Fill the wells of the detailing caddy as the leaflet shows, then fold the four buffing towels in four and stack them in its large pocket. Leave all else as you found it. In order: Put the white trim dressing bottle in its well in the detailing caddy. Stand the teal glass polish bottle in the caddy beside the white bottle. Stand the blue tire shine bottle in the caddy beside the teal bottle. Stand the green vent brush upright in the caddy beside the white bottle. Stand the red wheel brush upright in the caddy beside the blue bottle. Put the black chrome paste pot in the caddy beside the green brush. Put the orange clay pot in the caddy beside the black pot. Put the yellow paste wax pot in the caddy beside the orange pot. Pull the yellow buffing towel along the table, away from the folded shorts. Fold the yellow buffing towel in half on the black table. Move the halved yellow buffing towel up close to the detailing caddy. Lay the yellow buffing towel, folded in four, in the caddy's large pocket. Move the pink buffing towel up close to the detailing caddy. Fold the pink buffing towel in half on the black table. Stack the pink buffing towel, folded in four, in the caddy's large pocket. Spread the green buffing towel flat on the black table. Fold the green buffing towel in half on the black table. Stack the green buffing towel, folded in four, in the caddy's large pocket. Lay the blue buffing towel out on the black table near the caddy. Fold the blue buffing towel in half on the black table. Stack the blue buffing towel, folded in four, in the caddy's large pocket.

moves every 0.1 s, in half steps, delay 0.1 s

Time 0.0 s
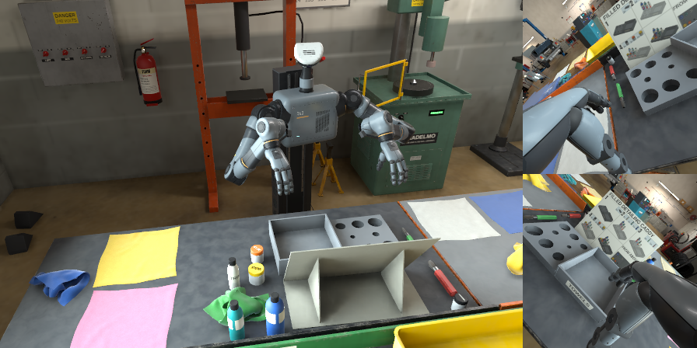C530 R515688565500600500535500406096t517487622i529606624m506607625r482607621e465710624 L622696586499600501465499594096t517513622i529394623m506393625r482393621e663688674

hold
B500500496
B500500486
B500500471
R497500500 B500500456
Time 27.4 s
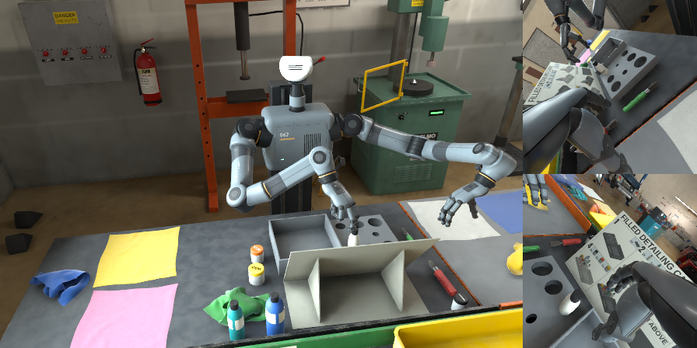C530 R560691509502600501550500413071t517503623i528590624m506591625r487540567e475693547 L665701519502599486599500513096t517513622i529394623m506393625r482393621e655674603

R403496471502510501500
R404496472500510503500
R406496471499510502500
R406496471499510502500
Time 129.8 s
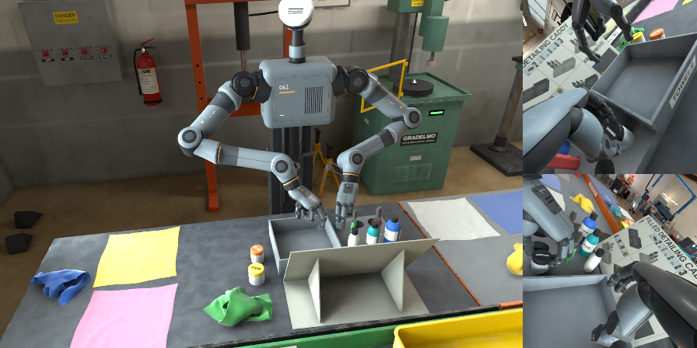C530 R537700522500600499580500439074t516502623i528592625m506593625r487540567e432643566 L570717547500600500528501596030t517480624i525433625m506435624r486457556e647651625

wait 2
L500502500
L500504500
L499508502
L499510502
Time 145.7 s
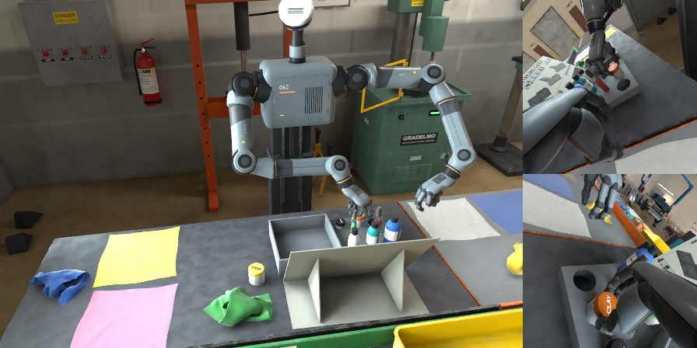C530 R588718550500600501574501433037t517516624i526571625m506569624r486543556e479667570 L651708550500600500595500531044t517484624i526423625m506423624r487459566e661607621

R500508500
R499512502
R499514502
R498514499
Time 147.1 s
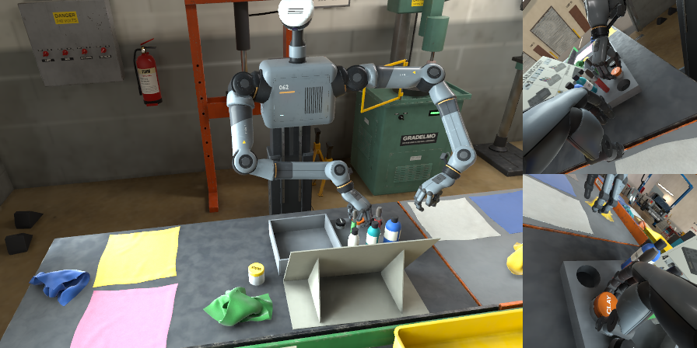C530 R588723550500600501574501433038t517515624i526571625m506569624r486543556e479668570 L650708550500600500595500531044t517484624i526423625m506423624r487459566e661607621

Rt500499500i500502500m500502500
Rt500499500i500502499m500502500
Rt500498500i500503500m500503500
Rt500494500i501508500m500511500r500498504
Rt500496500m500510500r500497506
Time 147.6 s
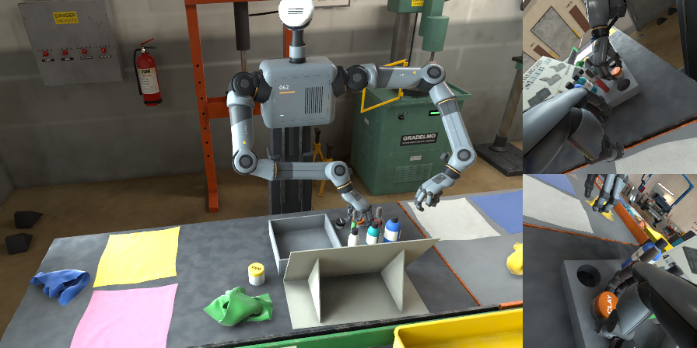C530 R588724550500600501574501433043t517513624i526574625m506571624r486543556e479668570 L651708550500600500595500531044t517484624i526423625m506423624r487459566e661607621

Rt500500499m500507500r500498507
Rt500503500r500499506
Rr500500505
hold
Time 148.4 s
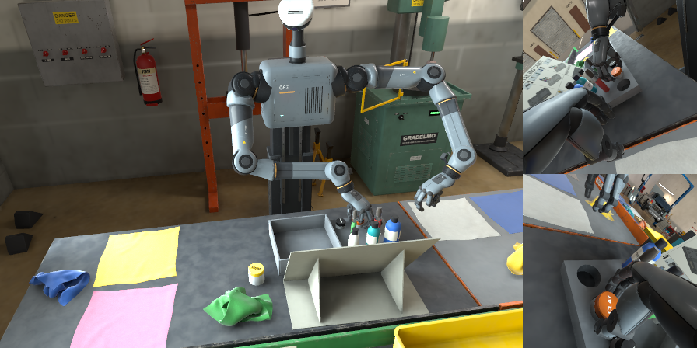C530 R588723550500600502574501433052t517512624i527581625m506581624r487540566e479668570 L651708550500600500595500531044t517484624i526423625m506423624r487459566e661607621

R501450506
R498446506
R498446506
R499456504
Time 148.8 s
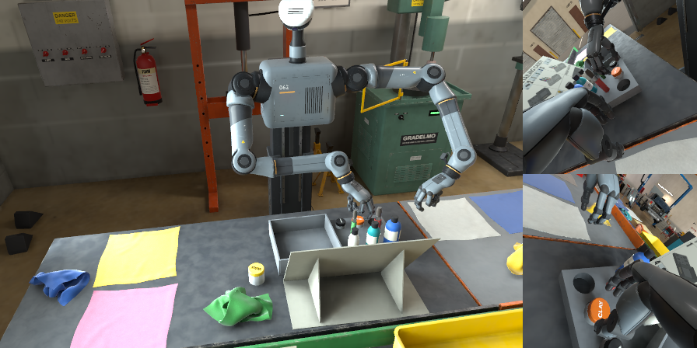C530 R587713551500600501574501433052t517512624i527581625m506581624r487540566e478667569 L651708550500600500595500531044t517484624i526423625m506423624r487459566e661607621

R500468503
R500482503
hold
hold
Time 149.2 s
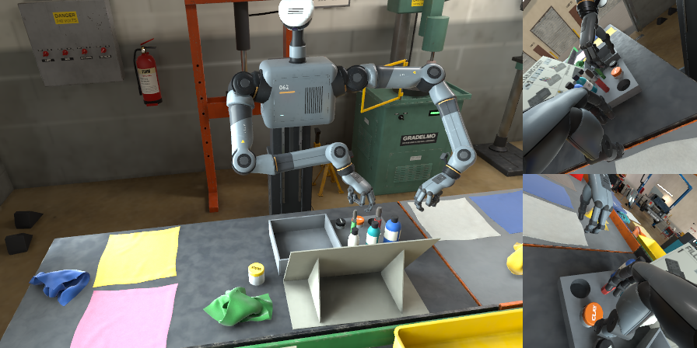C530 R587705552500600501574501433052t517512624i527581625m506581624r487540566e478666568 L651708550500600500595500531044t517484624i526423625m506423624r487459566e661607621

hold
R477500497500502500500t500495500i501506500m500506500e478496495
R451496494500504500500t500489500i501511500m500512500
R424494493499506502500t500489500i501511500
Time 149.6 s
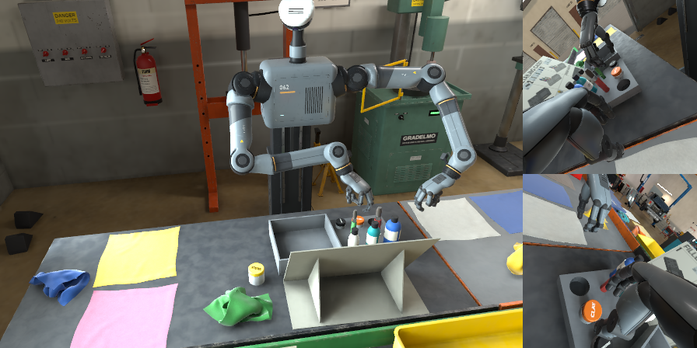C530 R584705552500600501573501432057t517510624i527584625m506584625r487540566e477666567 L651708550500600500595500531044t517484624i526423625m506423624r487459566e661607621

R409494492499506502500m500507500
R403494489500508500500
R403492484500508500500e409480517
R407494472499510502500e415472514
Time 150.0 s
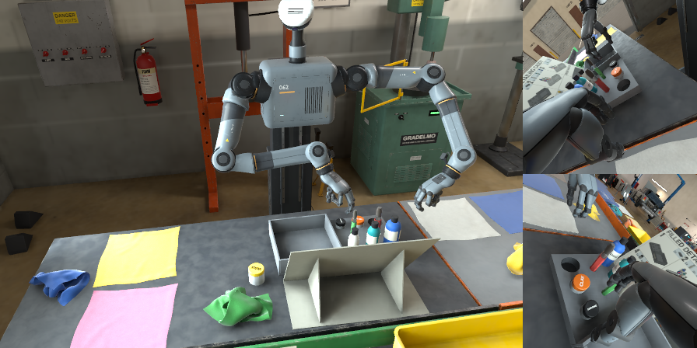C530 R564704550500600501569500428075t517501624i528593625m506593625r487540566e460665571 L650708550500600500595500531044t517484624i526423625m506423624r487459566e661607621

R412498460499512502500e422470514
R416500448500514500500
R421500442500514500500
R423502439499514502500
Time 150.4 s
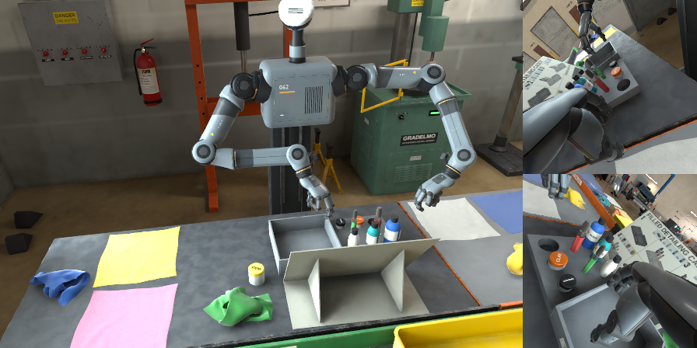C530 R545703540500600500562500422076t517500624i528593625m506593625r487540566e442659574 L650708550500600500595500531044t517484624i526423625m506423624r487459566e661607621

R426500436499514502500
R426500436500514500500
R425500437500514500500e458460505
R423502436500514500500
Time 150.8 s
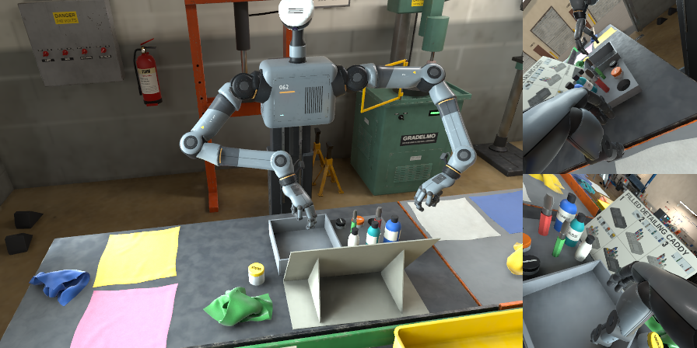C530 R529704526500600500554500416076t517500624i528593625m506593625r487540566e431652577 L651708550500600500595500531044t517484624i526423625m506423624r487459566e661607621

R424500434500514500500
R426500436500514500500
R426500439499514502500
R425502437499516502500
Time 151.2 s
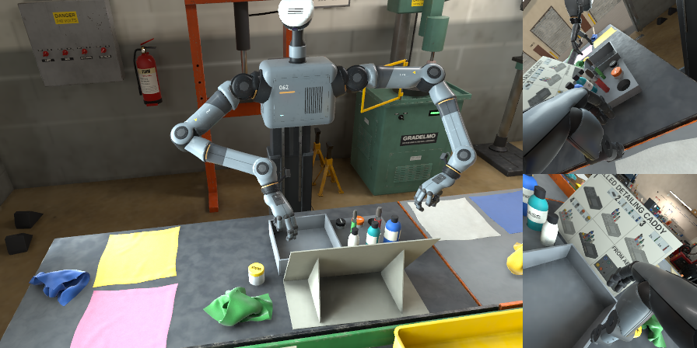C530 R512704512500600500545500411076t517500624i528593625m506593625r487540566e424644578 L650708550500600500595500531044t517484624i526423625m506423624r487459566e661607621

R425502437500516500500
R426502439500514500500e487472497
R431506439500512500500e492476494
R447518448500510500500e501494493
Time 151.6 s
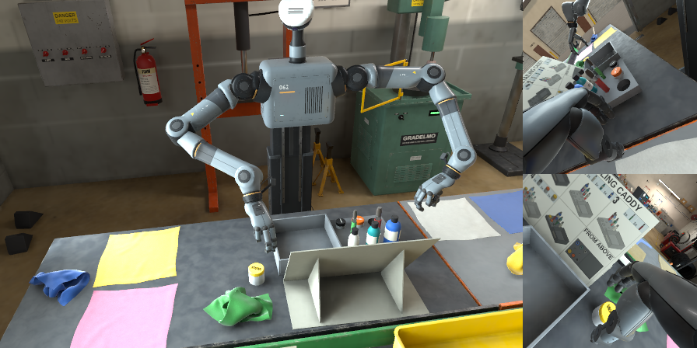C530 R496704499500600501535501406076t517500624i528593625m506593625r487540566e420638579 L650708550500600500595500531044t517484624i526423625m506423624r487459566e661607621

R465530457e509510492
R484536469499504502500e515518491
R493538479
R498532486
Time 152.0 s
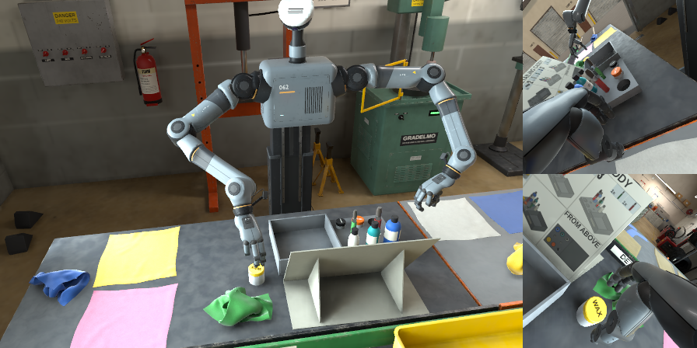C530 R489711490499600501531501405076t517500624i528593625m506593625r487540566e422638577 L650708550500600500595500531044t517484624i526423625m506423624r487459566e661607621

R500524490
R499512494
hold
hold
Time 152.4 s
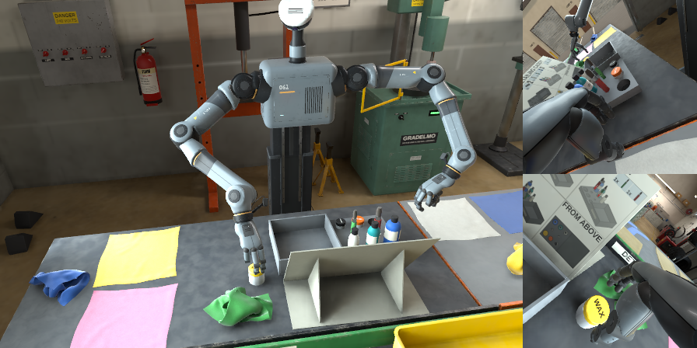C530 R489716488499600500530501405076t517500624i528593625m506593625r487540566e424642576 L650708550500600500595500531044t517484624i526423625m506423624r487459566e661607621

hold
R500504500
R500510500
R500520500
R500526500
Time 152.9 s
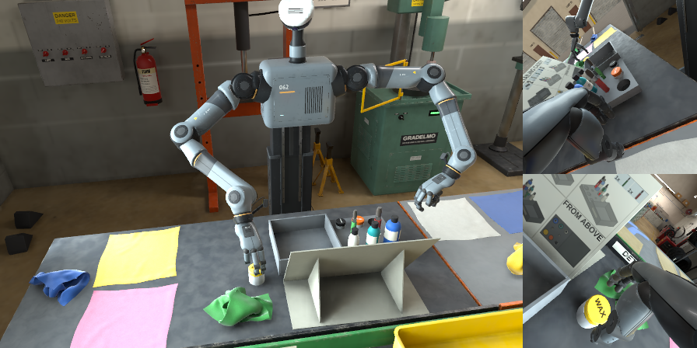C530 R489717488499600500530500405076t517500624i528593625m506593625r487540566e424642576 L650708550500600500595500531044t517484624i526423625m506423624r487459566e661607621

R499530502
R499530502
R500524500
R500514500
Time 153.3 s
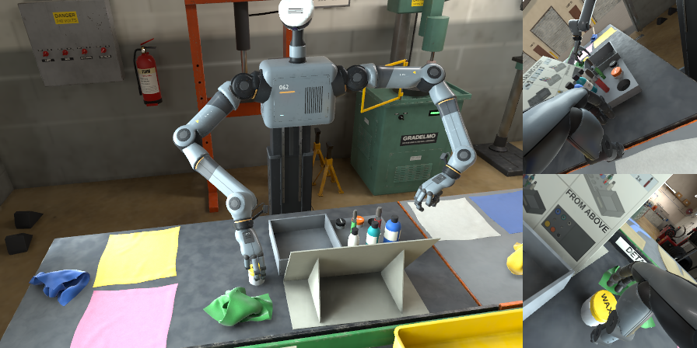C530 R489723488499600501530501405076t517500624i528593625m506593625r487540566e426645576 L650708550500600500595500531044t517484624i526423625m506423624r487459566e661607621

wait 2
R500500500
hold
Rt500503500i500498500m500497500
Rt500505500i500496500m500495500
Ri500496500m500495500
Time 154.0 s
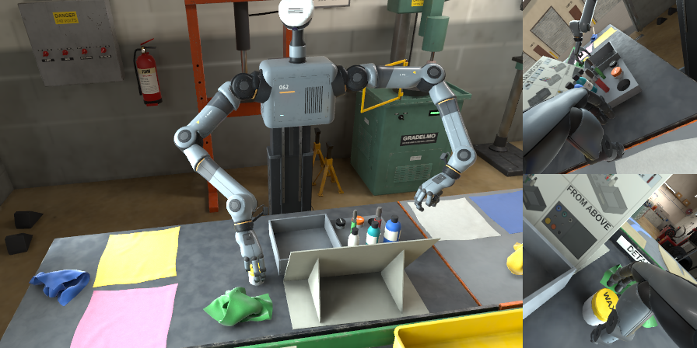C530 R489725488499600500530500405075t517501624i528593625m506592625r487540566e427646577 L651708550500600500595500531044t517484624i526423625m506423624r487459566e661607621

Rt500505500i500495500m500495500
Rt500504500i500495500m500495500
Rt500504500i500495500m500495500
Rt500504500i500495500m500495500
